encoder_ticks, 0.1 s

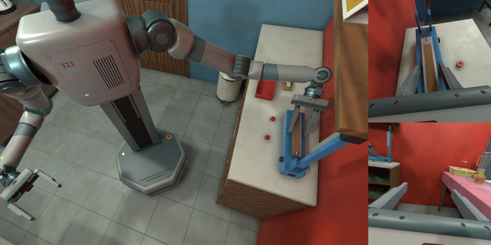R joints -36 18 39 104 -58 72 -95, 323 -402 78, 74 67 -7, 67 -74 0, 128. L joints 5 51 39 58 77 -95 96, 459 737 78, 52 -45 -73, -65 -76 0, 56. Torso joints 762. Base. Camera 667 126 841, -52 15 -84, 37 93 -6
1638,2254,2490,3233,1391,2871,967,128,2100,2629,2493,2712,2929,962,3141,56,762,0,0,2048

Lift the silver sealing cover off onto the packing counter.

1638,2254,2490,3233,1391,2871,967,128,2102,2629,2492,2710,2929,962,3140,16,762,0,0,2048
